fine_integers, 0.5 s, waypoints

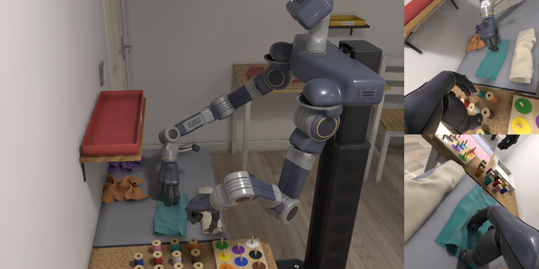R 500 -42 16, 5 3 -100, 0 100 3, 44, tips 15 17 124, 24 76 125, 6 75 125, -10 40 66, -22 39 60. L 415 282 142, 7 -7 -100, -70 70 -10, 44, tips 15 -17 124, 24 -77 125, 7 -77 125, -10 -40 66, -21 -39 59. Base. Camera 508 1289 942, -8 -89 -44, -100 9 0
49989,-4159,1642,-42,30905,409,4372,1534,1688,12409,2357,7577,12527,621,7542,12494,-981,4032,6604,-2165,3893,5987,41491,28223,14238,-11873,28629,-1368,4444,1494,-1713,12422,2371,-7657,12520,671,-7657,12527,-1020,-3992,6606,-2136,-3885,5923,0,0,0

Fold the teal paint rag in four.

49935,-3937,1095,-68,30930,581,1584,1593,3376,12211,2258,6540,12399,621,6543,12314,-976,4028,6066,-2004,3910,5497,41558,28210,14238,-11874,28632,-1365,4458,1503,-1631,12424,2367,-7586,12517,666,-7602,12520,-1026,-3982,6606,-2102,-3888,5921,3,-1,3
